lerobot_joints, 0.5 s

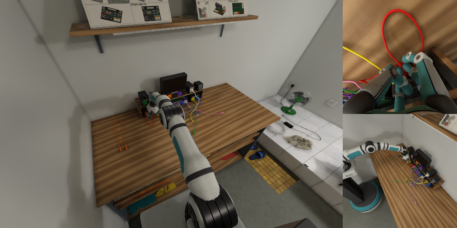R joints 4 72 44 3 46 -8, 865 -47 39, 31 1 -95, 95 3 31, 22, tips 0 28 99, 21 -7 146, 11 10 147, -9 10 147, -21 -7 146. Torso joints 683. Base. Camera 20 153 835, 67 -30 -68, -41 -91 0
{"j1.pos": 4.0, "j2.pos": 71.7, "j3.pos": 44.5, "j4.pos": 2.6, "j5.pos": 46.0, "j6.pos": -7.5, "grip.pos": 14, "thumb_x.pos": 0.0, "thumb_y.pos": 28.0, "thumb_z.pos": 99.4, "index_x.pos": 21.2, "index_y.pos": -6.8, "index_z.pos": 146.5, "middle_x.pos": 10.6, "middle_y.pos": 10.0, "middle_z.pos": 147.2, "ring_x.pos": -9.4, "ring_y.pos": 10.4, "ring_z.pos": 147.3, "little_x.pos": -21.2, "little_y.pos": -6.7, "little_z.pos": 146.5, "t1.pos": 683.0, "forward.pos": 0.0, "left.pos": 0.0, "turn_left.pos": 0.0}

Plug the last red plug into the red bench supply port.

{"j1.pos": 4.0, "j2.pos": 72.5, "j3.pos": 43.0, "j4.pos": 2.6, "j5.pos": 46.6, "j6.pos": -7.5, "grip.pos": 4, "thumb_x.pos": 0.0, "thumb_y.pos": 28.0, "thumb_z.pos": 100.3, "index_x.pos": 20.8, "index_y.pos": -6.9, "index_z.pos": 146.3, "middle_x.pos": 2.8, "middle_y.pos": 8.9, "middle_z.pos": 144.4, "ring_x.pos": -1.2, "ring_y.pos": 10.4, "ring_z.pos": 144.9, "little_x.pos": -21.3, "little_y.pos": -6.6, "little_z.pos": 146.5, "t1.pos": 683.0, "forward.pos": 0.0, "left.pos": 0.0, "turn_left.pos": 0.0}
